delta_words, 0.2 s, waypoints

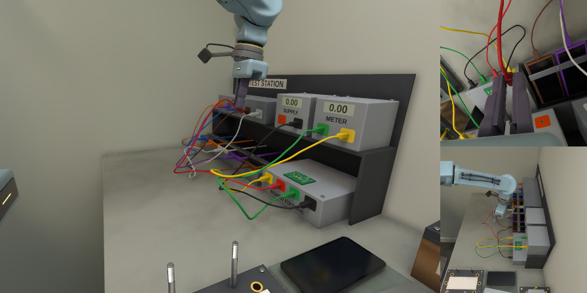R 42 51 530, -17 98 -4, -23 0 97, 9. Base. Camera 275, 1 28 96, 100 -2 0

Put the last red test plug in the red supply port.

R right 11 down 7 away 8 tipaway 2 ccw 3 tipright 9 close 8 B500500500
